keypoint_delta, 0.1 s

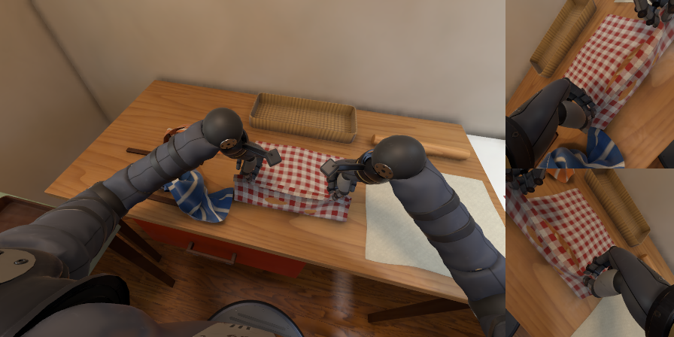R 211 479 287, 2 98 -22, -11 22 97, 0, tips 17 45 122, 22 58 126, 4 56 125, -12 52 122, -28 53 109. L -9 479 342, -12 98 -18, -54 -22 -81, 0, tips 16 -45 122, 19 -59 126, 4 -54 124, -12 -51 121, -27 -53 110. Base. Head 15 52. Camera 1409, 0 79 62, 100 0 0

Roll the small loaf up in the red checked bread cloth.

R502501515500498493500499493t501519491i499483493m500493497r500501500l500500500 L504501513497499495497500495t502480490i500517494m501504498r500500500l500500500 B500500500
